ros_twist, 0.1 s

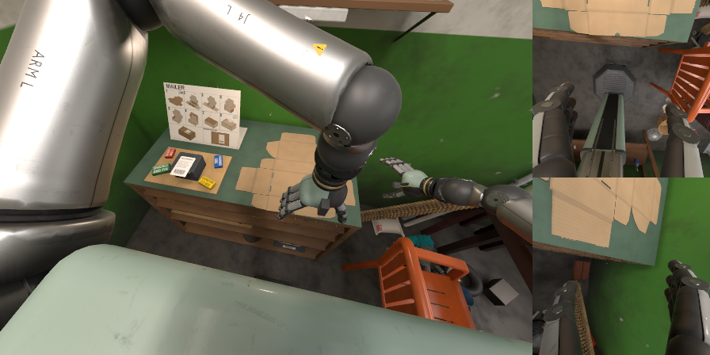R 624 -380 949, 63 35 -69, 66 22 72, 126, tips 0 -75 145, 23 74 147, 0 74 147, -23 74 147. L 331 -61 1119, 0 0 -100, 0 -100 0, 126, tips 0 76 145, 23 -74 147, 0 -74 147, -23 -74 147. Base. Head 11 54. Camera 126 11 1531, 57 12 -81, 20 -98 0

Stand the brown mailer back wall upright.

right_twist: {linear: {x: 0.138, y: 0.146, z: 0.034}, angular: {x: 0.45, y: -0.04, z: -0.44}}
right_gripper: {position: 0.126}
right_thumb: {thumb_x: 0.000, thumb_y: 0.000, thumb_z: 0.000}
right_index: {index_x: 0.000, index_y: 0.000, index_z: 0.000}
right_middle: {middle_x: 0.000, middle_y: 0.000, middle_z: 0.000}
right_ring: {ring_x: 0.000, ring_y: 0.000, ring_z: 0.000}
left_twist: {linear: {x: 0.000, y: 0.000, z: 0.000}, angular: {x: 0.00, y: 0.00, z: 0.00}}
left_gripper: {position: 0.126}
left_thumb: {thumb_x: 0.000, thumb_y: 0.000, thumb_z: 0.000}
left_index: {index_x: 0.000, index_y: 0.000, index_z: 0.000}
left_middle: {middle_x: 0.000, middle_y: 0.000, middle_z: 0.000}
left_ring: {ring_x: 0.000, ring_y: 0.000, ring_z: 0.000}
cmd_vel: {linear: {x: 0.000, y: 0.000}, angular: {z: 0.00}}
head: {pan: 0.00, tilt: 0.00}
